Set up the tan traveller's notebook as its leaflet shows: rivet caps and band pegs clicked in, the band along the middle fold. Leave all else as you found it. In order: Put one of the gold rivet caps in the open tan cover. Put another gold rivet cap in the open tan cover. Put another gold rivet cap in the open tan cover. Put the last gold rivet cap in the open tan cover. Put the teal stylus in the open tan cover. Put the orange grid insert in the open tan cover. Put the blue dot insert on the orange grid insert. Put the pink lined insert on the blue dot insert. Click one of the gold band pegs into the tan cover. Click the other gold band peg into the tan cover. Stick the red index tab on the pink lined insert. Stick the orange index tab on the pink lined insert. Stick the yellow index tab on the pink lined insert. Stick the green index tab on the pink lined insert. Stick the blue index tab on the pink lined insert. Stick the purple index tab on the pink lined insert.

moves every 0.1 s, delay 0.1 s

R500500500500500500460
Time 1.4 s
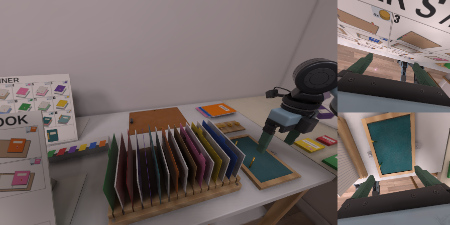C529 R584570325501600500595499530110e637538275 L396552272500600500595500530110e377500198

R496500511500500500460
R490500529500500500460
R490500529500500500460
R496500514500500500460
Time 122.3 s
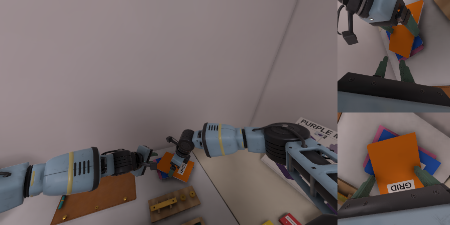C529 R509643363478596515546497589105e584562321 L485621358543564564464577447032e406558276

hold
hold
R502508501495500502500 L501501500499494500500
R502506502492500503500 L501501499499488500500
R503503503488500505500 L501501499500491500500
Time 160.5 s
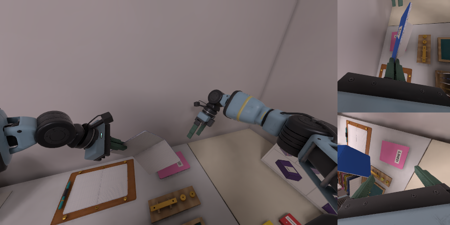C529 R533604378454587482555544571110e592555318 L459583337548574546530535411002e383526254

L491499500488488493500
L492500502488488493500
L493500502489488493500
L493500502489488493500
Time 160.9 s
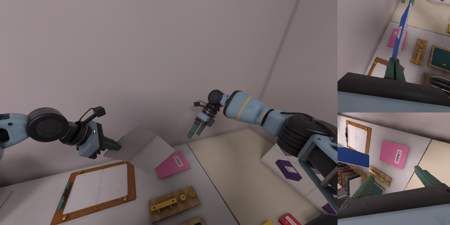C529 R533604378454587482555544571110e592555318 L456582337548577541547516413002e383526253

L493500502489488493500
L493500502488488493500e502497501
L493500501488487494500e504496503
L493500502489487495500e502497501
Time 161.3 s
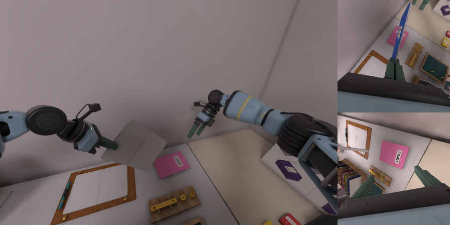C529 R533604377454587482555544571110e592555318 L452582338549580535565493425002e383526254

L492500502489487495500
L492500501488487494500
L492499502489487494500
L492500501489488495500
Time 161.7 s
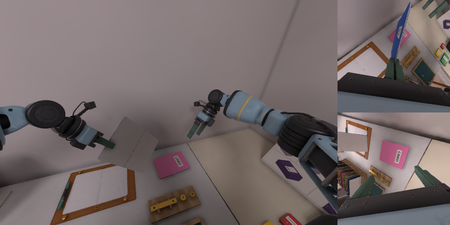C529 R533604377454587482555544571110e593555318 L449582338549582531577477440002e384525254

L490500500489488495500
L488502499488487495500
L486503498488486496500e501496500
L484502497489487497500
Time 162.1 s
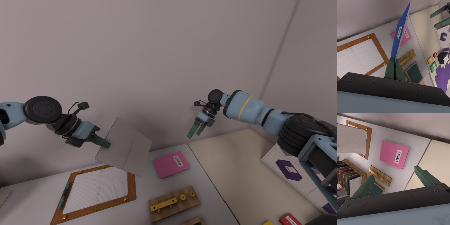C529 R533604377454587482555544571110e593555318 L444583338549584525585461465002e384525255

L482502496489487496500
L481503496488486496500
L481504496488487497500e495508497
L481503496489487497500
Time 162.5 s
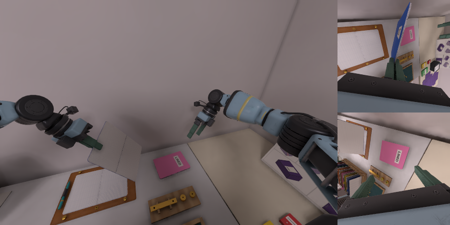C529 R533604377454587482555544571110e593555318 L437584336549585520587453488002e383525254

L481504496489486497500
L481504496488486498500
L483503496489488498500e497507500
L490501497494493498500e495509498
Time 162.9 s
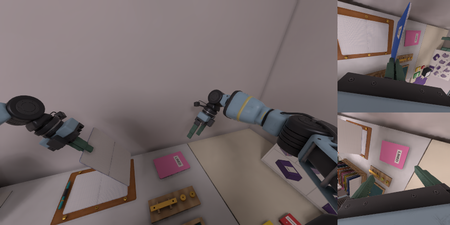C529 R533604377454587482555544571110e592555318 L429586335548586515585450515002e382527253

hold
hold
hold
L501500500500500500500
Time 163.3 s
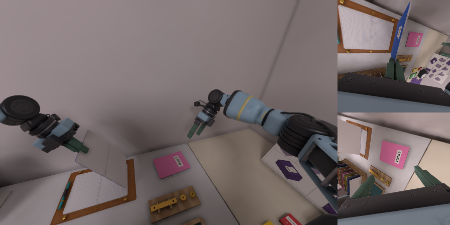C529 R533604377454587482555544571110e593555318 L426586334549586513583450523002e381529252

hold
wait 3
L500499500
L500498499
hold
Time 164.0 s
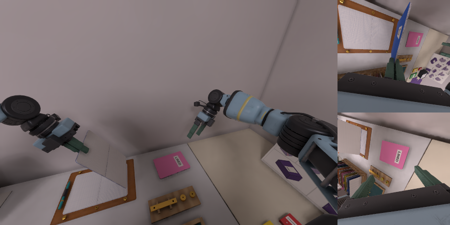C529 R533604377454587482555544571110e592555318 L426586334548587513583450523002e381529252

hold
hold
Le501496499
Le504489500
Le507483501
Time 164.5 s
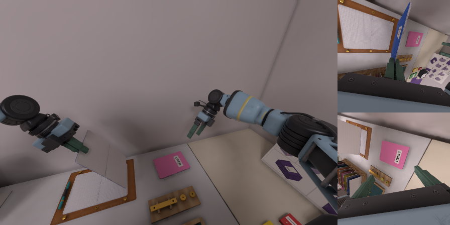C529 R533604377454587482555544571110e592555318 L426586334548586513583450523002e381528252

Le508483502
Re500498499 Le510482502
Le510483501
Le510486503
